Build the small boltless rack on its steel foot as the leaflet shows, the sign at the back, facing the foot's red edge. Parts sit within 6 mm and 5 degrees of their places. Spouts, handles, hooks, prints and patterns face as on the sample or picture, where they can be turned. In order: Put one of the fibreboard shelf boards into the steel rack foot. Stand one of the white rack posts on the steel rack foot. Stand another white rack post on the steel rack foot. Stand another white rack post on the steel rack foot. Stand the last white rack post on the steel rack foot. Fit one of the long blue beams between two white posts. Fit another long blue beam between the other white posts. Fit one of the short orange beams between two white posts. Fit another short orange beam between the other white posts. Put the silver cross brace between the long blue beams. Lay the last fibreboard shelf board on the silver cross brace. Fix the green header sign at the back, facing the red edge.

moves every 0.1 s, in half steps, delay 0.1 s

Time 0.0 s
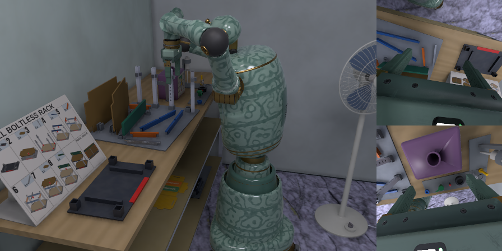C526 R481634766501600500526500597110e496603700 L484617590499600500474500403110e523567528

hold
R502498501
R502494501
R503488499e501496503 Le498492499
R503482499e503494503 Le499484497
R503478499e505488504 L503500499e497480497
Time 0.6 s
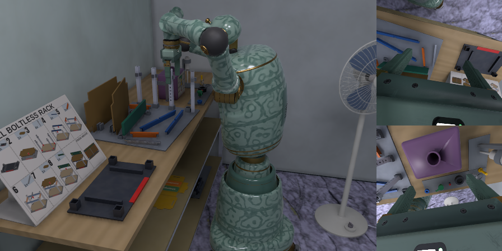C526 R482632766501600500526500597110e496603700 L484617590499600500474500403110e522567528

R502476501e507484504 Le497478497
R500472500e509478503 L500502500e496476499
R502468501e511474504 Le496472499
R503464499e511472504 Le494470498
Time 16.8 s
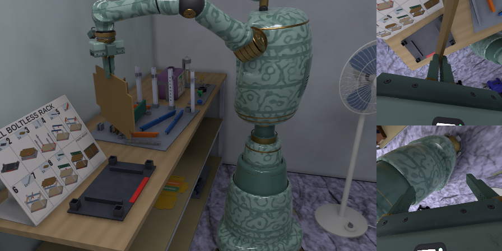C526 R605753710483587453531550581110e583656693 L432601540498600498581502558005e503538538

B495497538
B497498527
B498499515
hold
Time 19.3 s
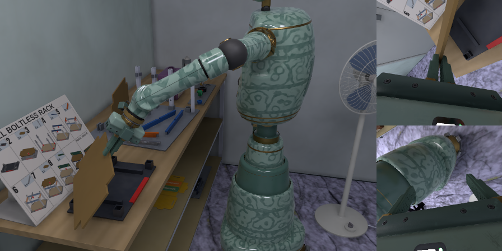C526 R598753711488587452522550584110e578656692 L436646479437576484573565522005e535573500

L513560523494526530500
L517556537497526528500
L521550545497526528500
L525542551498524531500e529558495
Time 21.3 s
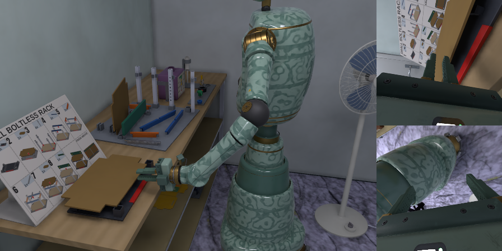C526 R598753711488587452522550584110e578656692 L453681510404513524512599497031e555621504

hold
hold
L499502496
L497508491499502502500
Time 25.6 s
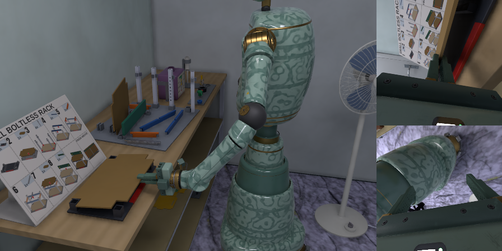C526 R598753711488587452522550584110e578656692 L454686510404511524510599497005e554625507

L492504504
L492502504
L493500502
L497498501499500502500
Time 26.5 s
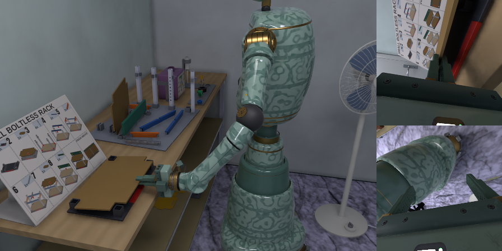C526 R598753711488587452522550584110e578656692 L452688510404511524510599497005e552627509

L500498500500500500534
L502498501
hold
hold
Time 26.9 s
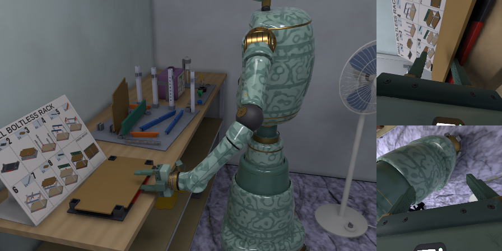C526 R598753711488587452522550584110e578656692 L452687510404511524511599496051e551627509

hold
L500500500e510512508
Le516518510
Le518518510
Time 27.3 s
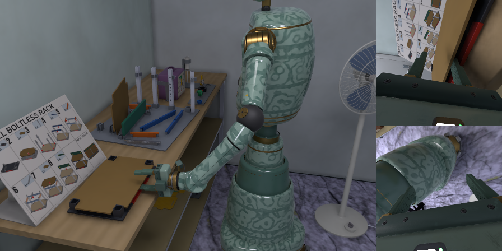C526 R598753711488587452522550584110e578656692 L452687510404511524510599497051e552628510

L504498499
L514500496e516506501
L528498493
L546494488
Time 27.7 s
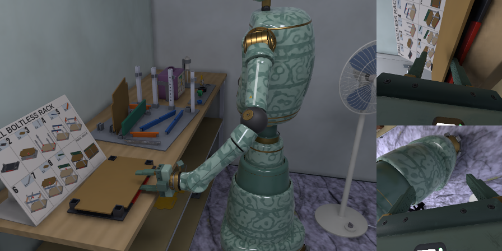C526 R598753711488587452522550584110e578656692 L454687510404511524511599497051e556630511

L551474486
L542440489
L520410496
L500398506501500498500
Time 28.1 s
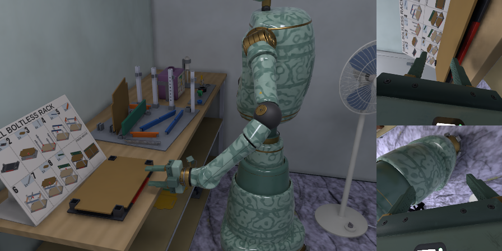C526 R598753711488587452522550584110e578656692 L463679507403512524511599497051e565623505

L477412524506500489500e519434468
L457442553511502474500
L450472574515502463500
L452494585514502458500
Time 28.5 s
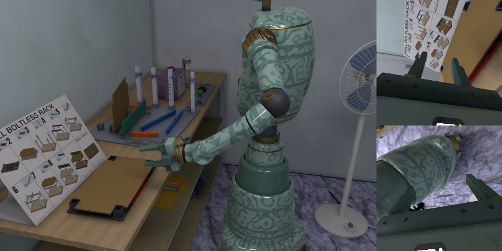C526 R599753711488587452522550584110e578656692 L457664514406523525524597502051e569610498

L459504590513502454500
L471510593510504451500e461528514
L484510596505506449500e446514511
L496510594500506445500e428492507
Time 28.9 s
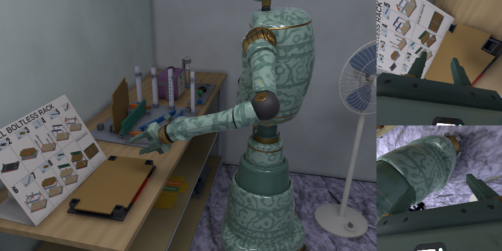C526 R598753711488587452522550584110e578656692 L449665534419550529555583509051e561612499

L508510589496506442500e414468505
L522508577491504440500
L539498560484502442500
L552474547481500443500
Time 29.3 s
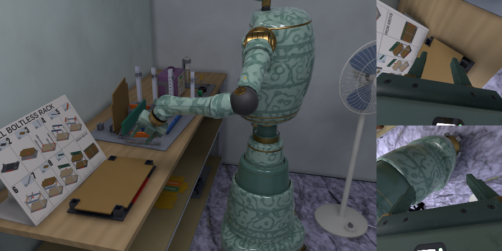C526 R598753711488587452522550584110e578656692 L451666551447580528584555504051e545609501

L561452533478496446500
L565434520477492450500
L568428519479488457500
L568430529481484462500
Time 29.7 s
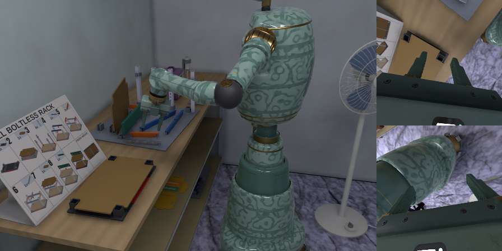C526 R598753711488587452522550584110e578656692 L463656557478597512598522502051e533604504

L563440551485482470500
L552450577489482477500
L540462594492486485500e432502553
L528472604497488491500e427490560
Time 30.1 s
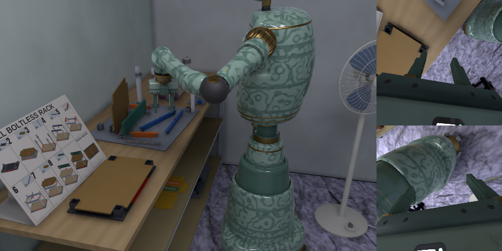C526 R598753711488587452522550584110e578656692 L475644570496600501599504514051e522602511

L521478606499490496500e430484565
L517482607501490498500e434482571
L516484609501492498500e438484576
L514484610501492498500e442484584
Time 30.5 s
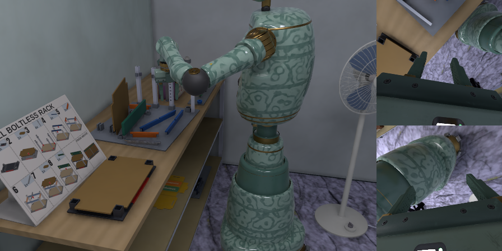C526 R598753711488587452522550584110e577656692 L479639592499600499598501521051e507600524

L514486608502492501500e449484588
L514486608502490501500e455482590
L514486608502490501500e461484597
L514486608502492501500e468482601
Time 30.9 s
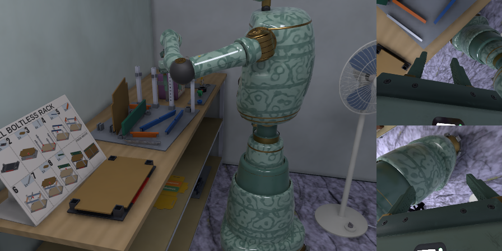C526 R598753711488587452522550584110e578656692 L482636615499600499596501528051e495596543

L516486609502492501500
L515486606502492501500
L514486608502492501500e491480602
L514486608502490501500
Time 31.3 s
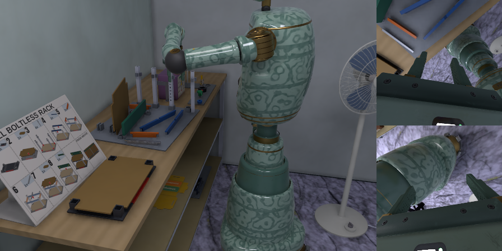C526 R598753711488587452522550584110e578656692 L485634638499600499594501534051e490592565

L514486608502490501500
L514486608503492499500
L515486606503492499500
L514486604502492501500
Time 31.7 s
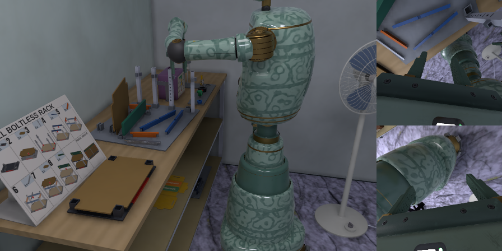C526 R598753711488587452522550584110e578656692 L488631658499600499592501539051e491588587

L512490590502494501500
L509492566502496501500
L504494537502496501500
L500498513
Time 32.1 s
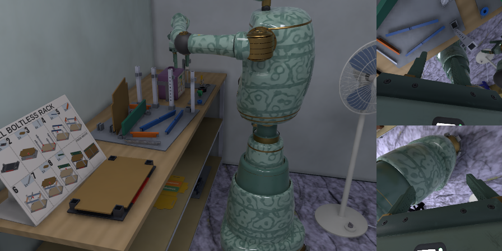C526 R598753712488587452522550584110e578656692 L490629678499600499590501544051e497584606

L499500502
hold
hold
B500502497
B501507488
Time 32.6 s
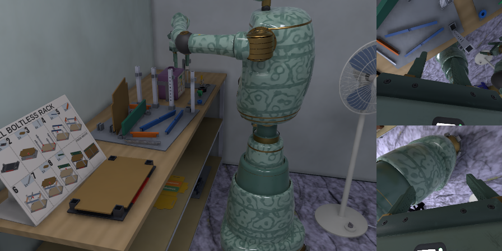C526 R598753711488587452522550584110e578656692 L490629679499600499589501545051e498584608

B503514474
B505522459
B507530446
B508535437
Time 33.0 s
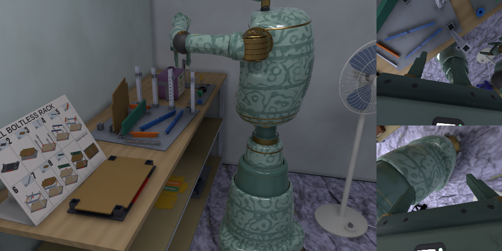C526 R602753706485587452528550582110e580656688 L492629681499600499592501538051e495584609

B510538430
B510540426
B510541426
B510539428
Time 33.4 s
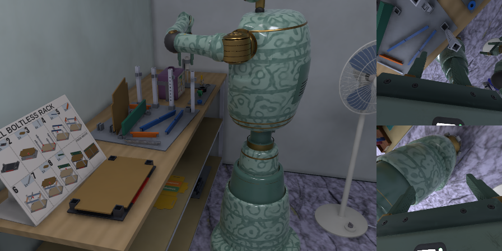C526 R609753689476587457544550575110e584656676 L496629686499600500598501519051e485584616

B509536434
B507531444
B505525455
B504517468
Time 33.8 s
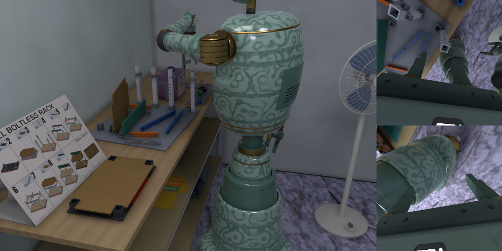C526 R613753671468587462558550565110e586656663 L502629690499600500600501500051e477584623

B502509484
hold
hold
hold
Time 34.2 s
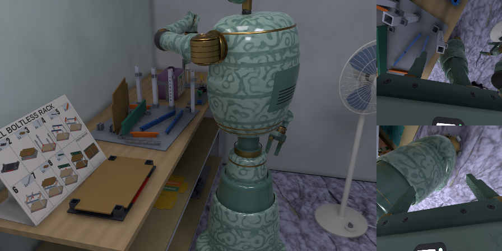C526 R614753666466587464561550561110e586656659 L503629692499600500600501494051e475584626

hold
L500502500500500500495
L502512501
L503522503
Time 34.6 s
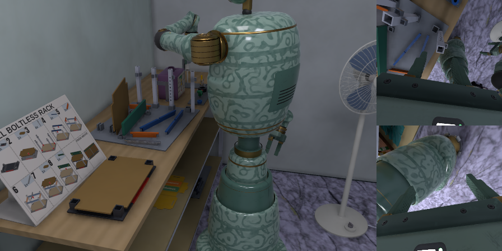C526 R614753666466587464561550561110e586656659 L503629692499600500600501494051e475584626

L503528503
L501528503e502508501
L502518501503500499500e496500499
Le496498499
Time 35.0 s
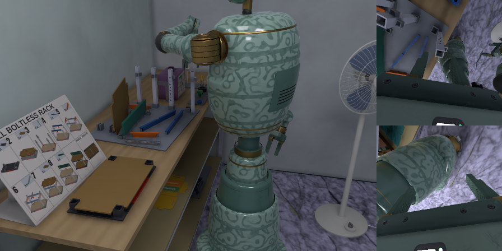C526 R614753666466587464561550561110e586656659 L504634692499600500600501494046e476587626

hold
hold
L500516500
L500532500
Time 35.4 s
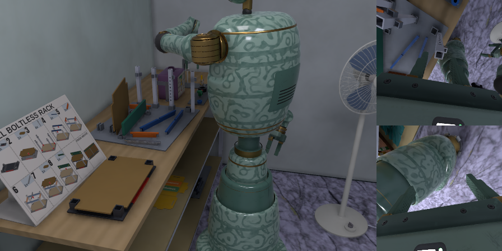C526 R614753666466587464561550561110e586656659 L504635692499600501600501494046e475587626

L500542500499498502500
L500540500
L501534498500500500500
L500524500
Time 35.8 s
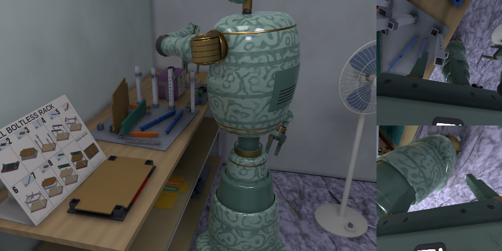C526 R614753666466587464561550561110e586656659 L504643692498600500600502495046e476591626

L500512500
hold
hold
hold
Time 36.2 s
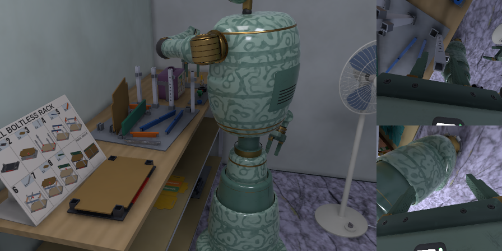C526 R614753666466587464561550561110e586656659 L504646693499600501600501495046e476593626

L501498498500500500460
L500498500500500500460
L500500500500500500462
hold
L501498498
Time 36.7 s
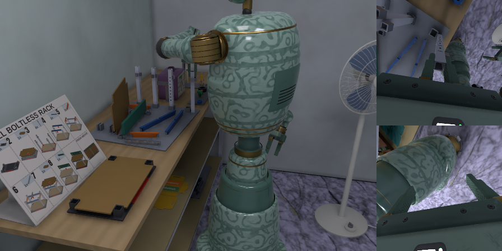C526 R614753666466587464561550561110e586656659 L504646693499600500600501495020e476593626

L500490500
L500478500
L500460500
L497446495
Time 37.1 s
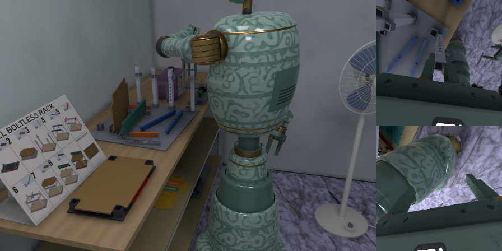C526 R614753666466587464561550561110e586656659 L504643693499600500600501495020e476592626

L487438477
L474442453500498500500e450476468
L459458427500494500500e431490449
L448474411498490499500e421498433
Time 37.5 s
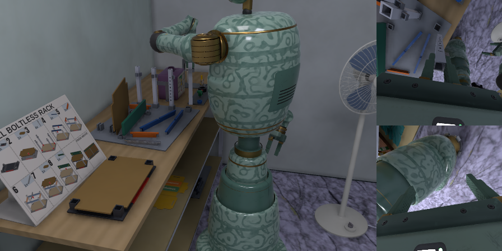C526 R614753666466587464561550561110e586656659 L501633688499600501600501495020e470585623

L444484403498488499500e422504423
L445490401498484499500
L445492401498480499500
L443494400497478501500
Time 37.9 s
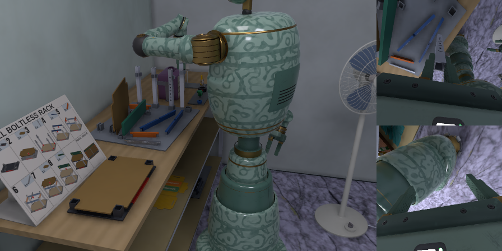C526 R614753666466587464561550561110e586656659 L489628666499600501600501506020e454586607

L443496400497478501500
L445496401498478499500
L445494399498476499500
L445494399498476499500e471508391
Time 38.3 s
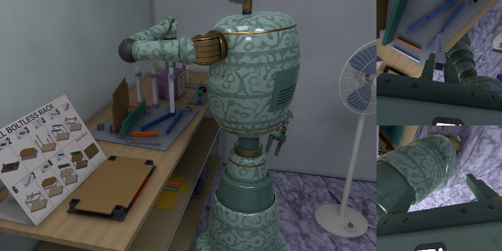C526 R614753666466587464561550561110e586656659 L478628648499600501598501520020e443587587

L445494401498476499500
L443496400498476499500
L445496401498478499500
L445496401498478499500
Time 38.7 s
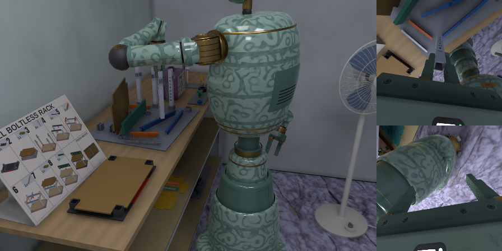C526 R614753666466587464561550561110e586656659 L465626625499600501592500538020e438587563

L445496401499476502500
L447496400499476502500
L450498399498476499500
L450498399498478499500
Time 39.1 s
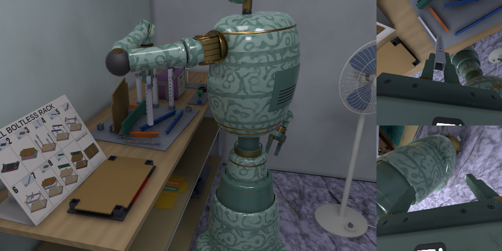C526 R614753666466587464561550561110e586656659 L454626604499600501585500553020e441585537

L450500399500478500500
L452500399500478500500
L454500400497476501500
L454502400497476501500
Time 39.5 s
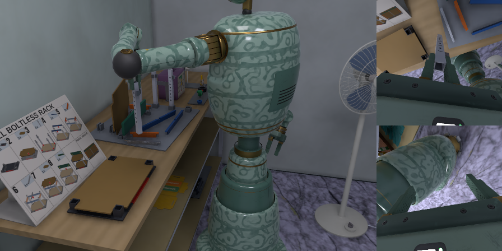C526 R614753666466587464561550561110e586656659 L444626583500600501575500566020e453581514

L454504398498478499500
L457504397500478500500
L459504397499476502500
L459506397499476502500e558486460
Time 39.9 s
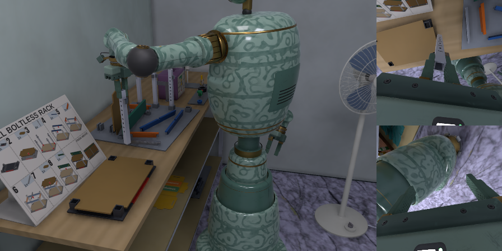C526 R614753666466587464561550561110e586656659 L434627561500600500563500578020e467575499

L459506397498478499500
L458506399500478500500
L459506397500478500500
L459506397499478502500
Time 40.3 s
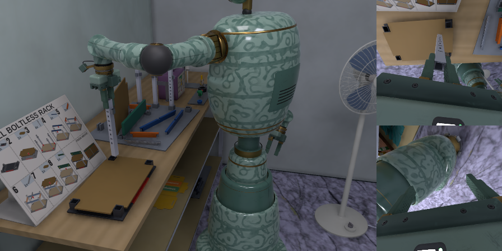C526 R614753666466587464561550561110e586656659 L425629539500600500549500587020e478571491

L459506397497478501500e520500490
L459506397497478501500
L458508399498480499500
L458508399500482500500
